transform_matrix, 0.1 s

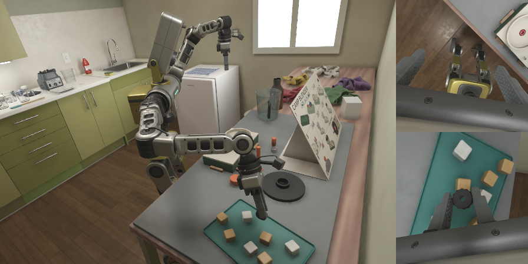R 463 -622 1055, 24 -38 -89, -19 -92 34, 31. L 376 145 1311, 0 0 -100, 0 -100 0, 110. Base. Camera 383 -1108 1589, -15 87 -47, 99 10 -12
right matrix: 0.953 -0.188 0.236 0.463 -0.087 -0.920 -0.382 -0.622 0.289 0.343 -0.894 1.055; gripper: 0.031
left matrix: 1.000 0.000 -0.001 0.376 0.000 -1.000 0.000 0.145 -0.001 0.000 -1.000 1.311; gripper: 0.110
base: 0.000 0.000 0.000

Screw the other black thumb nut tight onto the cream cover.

right matrix: 0.968 0.220 0.123 0.441 0.248 -0.918 -0.309 -0.565 0.045 0.329 -0.943 1.066; gripper: 0.000
left matrix: 1.000 0.000 0.000 0.376 0.000 -1.000 0.000 0.145 0.000 0.000 -1.000 1.311
